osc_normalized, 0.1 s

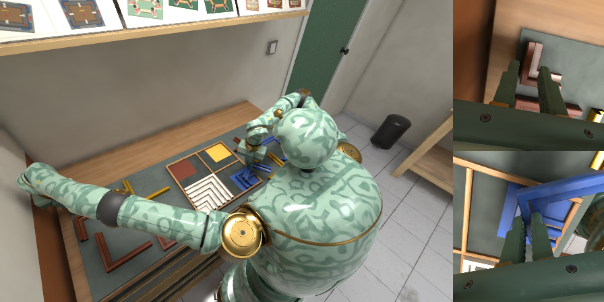R 358 -62 88, 0 -1 -100, -86 -52 1, 9. L 613 611 56, 22 1 -98, 1 -100 -1, 24. Base. Camera -29 414 773, 53 -46 -71, -60 -80 7

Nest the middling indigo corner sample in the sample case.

[0.004, 0.079, -0.006, 0.000, 0.001, 0.276, 1.00, 0.000, 0.000, 0.000, 0.000, 0.000, 0.000, 0.56, 0.000, 0.000, 0.000]
